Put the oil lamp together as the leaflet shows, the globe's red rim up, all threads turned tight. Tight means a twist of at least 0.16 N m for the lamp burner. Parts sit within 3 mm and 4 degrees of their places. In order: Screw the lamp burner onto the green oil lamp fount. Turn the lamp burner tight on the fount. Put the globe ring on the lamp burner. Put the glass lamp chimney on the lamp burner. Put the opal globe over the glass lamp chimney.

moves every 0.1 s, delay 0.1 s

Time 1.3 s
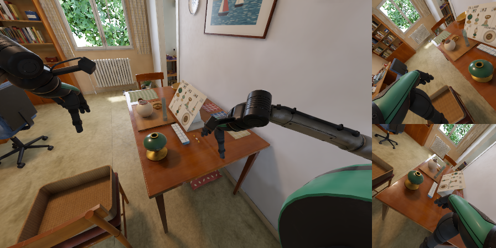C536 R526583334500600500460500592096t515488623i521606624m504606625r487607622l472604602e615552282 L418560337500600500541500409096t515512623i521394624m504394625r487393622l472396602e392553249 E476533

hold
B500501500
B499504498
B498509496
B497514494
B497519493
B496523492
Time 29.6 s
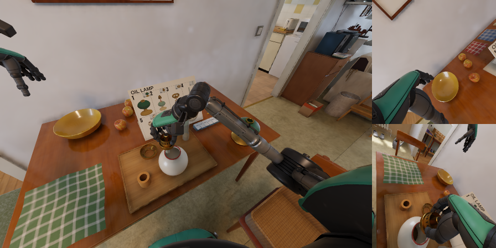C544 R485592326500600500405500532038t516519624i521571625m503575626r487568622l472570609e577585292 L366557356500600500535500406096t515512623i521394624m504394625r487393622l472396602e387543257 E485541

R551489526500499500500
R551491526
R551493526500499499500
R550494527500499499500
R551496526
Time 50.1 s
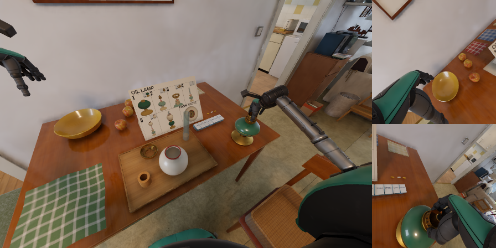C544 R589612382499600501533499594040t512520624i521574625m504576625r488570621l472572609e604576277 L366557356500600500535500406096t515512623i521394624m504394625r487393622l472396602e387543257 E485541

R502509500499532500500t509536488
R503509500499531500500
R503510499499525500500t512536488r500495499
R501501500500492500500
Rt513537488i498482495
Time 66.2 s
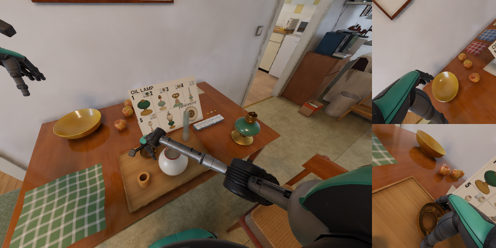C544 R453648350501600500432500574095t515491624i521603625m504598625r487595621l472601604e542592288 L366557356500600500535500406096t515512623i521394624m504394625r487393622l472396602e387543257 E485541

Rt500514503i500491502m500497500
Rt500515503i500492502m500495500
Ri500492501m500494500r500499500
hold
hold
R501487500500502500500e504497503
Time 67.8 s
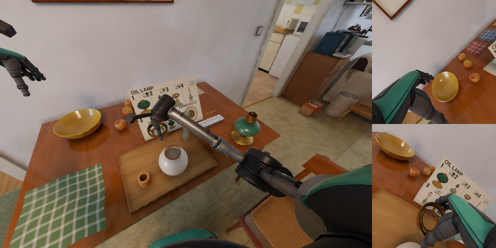C544 R471608354499600500460499592089t514494625i521599625m504598625r487593621l472604602e553588294 L366557356500600500535500406096t515512623i521394624m504394625r487393622l472396602e387543257 E485541

R549470512500512499500
R552475512500513499500
R554478513500513499500
R555481513499512499500e530493500
R556484513499512500500
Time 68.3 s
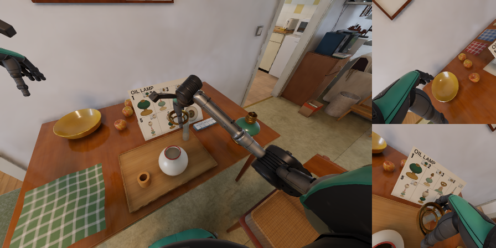C544 R493595359500600501478499598089t514494625i521599625m504598625r487593621l472604602e565586295 L366557356500600500535500406096t515512623i521394624m504394625r487393622l472396602e387543257 E485541

R557486513500512500500
R556489513500512499500
R556491513500512499500
R556494513500513499500
R557496513500513500500
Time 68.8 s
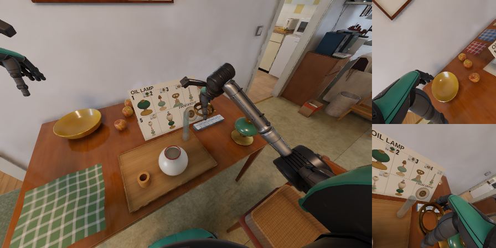C544 R524589366499600500501500600089t514494625i521599625m504598625r487593621l472604602e579583292 L366557356500600500535500406096t515512623i521394624m504394625r487393622l472396602e387543257 E485541

R557497514500512500500
R557499513500512499500t501512502i499492501
R557501513500512499500e523491490
R557502513500513499500e522491490
R557504513500513500500
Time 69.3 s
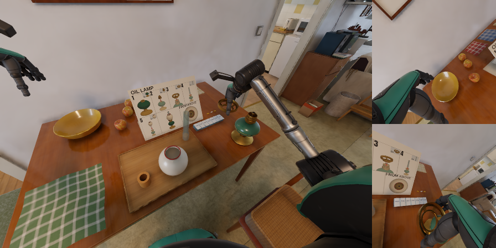C544 R550588372500600500520500598088t515495625i521599625m504597625r487593621l472604602e591580287 L366557356500600500535500406096t515512623i521394624m504394625r487393622l472396602e387543257 E485541

R556507513500512500500
R555509513500512500500
R554512512500512499500
R549515511500511499500
R537518508500509499500
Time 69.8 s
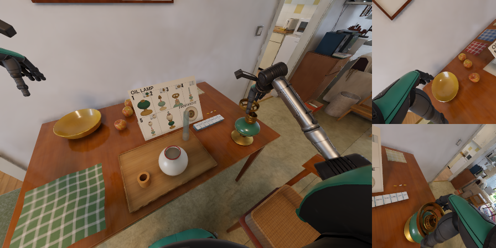C544 R577592378499600500541501591088t515495625i521598625m504597625r487593621l472604602e598577283 L366557356500600500535500406096t515512623i521394624m504394625r487393622l472396602e387543257 E485541

R524518505501507500500
R511512502t499511502i500493502m501494501
R503506501
R499502500500500499500
hold
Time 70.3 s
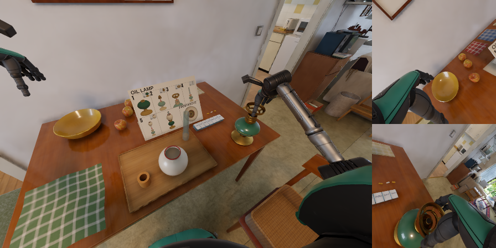C544 R589599381499600500549500587088t514495625i521599625m504597626r487593621l472604602e600577281 L366557356500600500535500406096t515512623i521394624m504394625r487393622l472396602e387543257 E485541

hold
hold
R500500500
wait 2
R500500500
R501502500
R502504500
R502506500
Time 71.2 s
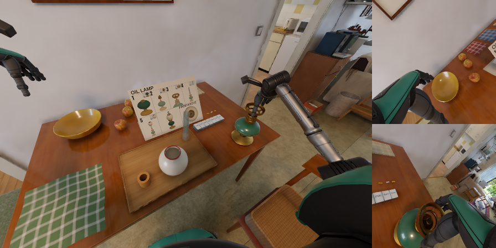C544 R589600381500600500549500587089t514494625i521599626m504597626r487593621l472604602e600578281 L366557356500600500535500406096t515512623i521394624m504394625r487393622l472396602e387543257 E485541

R501506500
R500506500
R499505500
R500505500
R500506500
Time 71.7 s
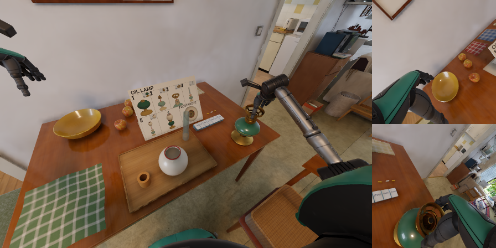C544 R589603381500600500549500587089t514494625i521599626m504597626r487593621l472604602e599578280 L366557356500600500535500406096t515512623i521394624m504394625r487393622l472396602e387543257 E485541

R500506499
R500506499
R500505500
R500505500
R500506500t501512502m500495500
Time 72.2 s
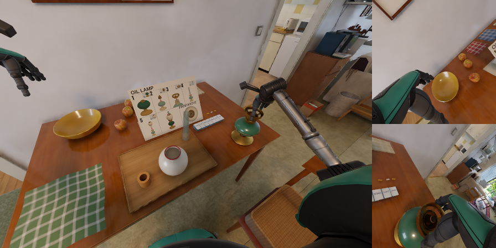C544 R589606381500600500550500587089t514494625i521599626m504597626r487593621l472604602e599579279 L366557356500600500535500406096t515512623i521394624m504394625r487393622l472396602e387543257 E485541

R500506500
R500506500
R500505500
R500506499
R500506499
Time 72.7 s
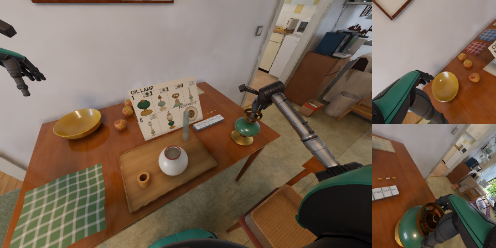C544 R589609381500600500550500587088t515495625i521599626m504597626r487593621l472604602e599580279 L366557356500600500535500406096t515512623i521394624m504394625r487393622l472396602e387543257 E485541

R500505500
R500499500
R500499500
hold
hold
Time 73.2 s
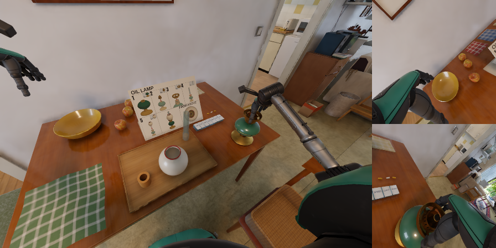C544 R589610381500600500550500587088t515495625i521599626m504597626r487593621l472604602e599581279 L366557356500600500535500406096t515512623i521394624m504394625r487393622l472396602e387543257 E485541

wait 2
Rt501509502i499494501
Rt500504501i500497501m500498500
Rt500501500i500501500m500501500
Rt500499500i500501500r500501500
Ri500501500m500502500r500503500
Rt500499500i500502500m500502500r500504500
Rt500499500i500502500m500503500r500504500
Rt500498500i500502500
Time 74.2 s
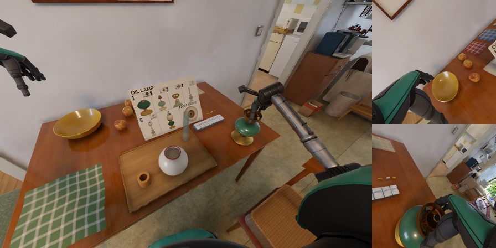C544 R589610381500600500550500587095t515491624i521603625m504600626r487596621l472604602e599580278 L366557356500600500535500406096t515512623i521394624m504394625r487393622l472396602e387543257 E485541

Rm500502500
hold
Rl500499500
Rt500501500l500499501
R500499500
R500490500
R499478500i500499500
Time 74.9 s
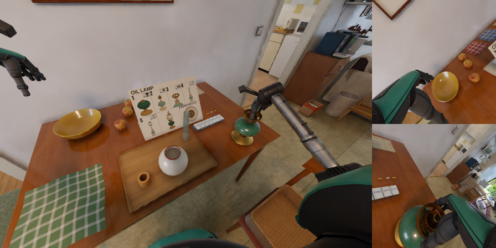C544 R589610381500600500550500587096t515491624i521604625m504602626r487598621l472603603e599580278 L366557356500600500535500406096t515512623i521394624m504394625r487393622l472396602e387543257 E485541

R494469500500496500500i500501500m500501500r500501500
R486468499500492500500t500499500m500502500r500506500
R472472498500486500500r500507500
R457476498500483501500t500499500
R447482497500480501500m500501499
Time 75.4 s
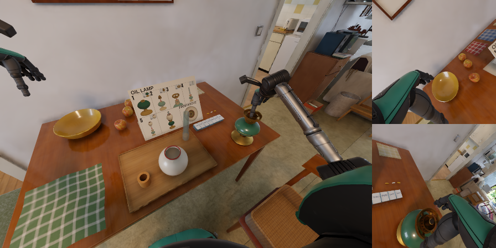C544 R584597381500600500540500591096t515490624i521602625m504604626r487603622l472603603e599577281 L366557356500600500535500406096t515512623i521394624m504394625r487393622l472396602e387543257 E485541

R444485497500480500500
R443489497500479500500
R442491497499480501500
R442494497499480501500
R442496497500480501500
